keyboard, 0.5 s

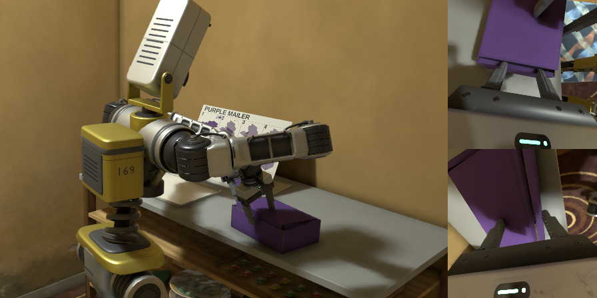R 146 684 1683, 28 93 23, -74 36 -57, 74. L 107 683 1811, 39 78 -49, -79 0 -61, 59. Base. Camera 768, 1 28 96, 100 -5 0

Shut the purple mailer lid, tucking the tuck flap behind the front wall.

R> f1 x1 L> a7 r7 w6 q1
